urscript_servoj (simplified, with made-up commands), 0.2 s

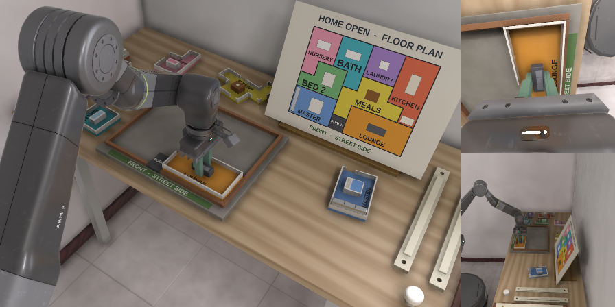R joints -5 59 67 0 55 105, 669 -14 46, -1 0 -100, -98 18 1, 22. Torso joints 454. Base. Camera 29 -349 842, 64 26 -72, 40 -92 2
servoj([-0.0845, 1.0234, 1.1659, 0.0012, 0.9571, 1.8325])
rq_move(204)
set_torso([0.454])
set_base([0.000, 0.000, 0.0000])

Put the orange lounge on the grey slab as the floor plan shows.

servoj([-0.0847, 1.0309, 1.1710, 0.0012, 0.9443, 1.8327])
rq_move(218)
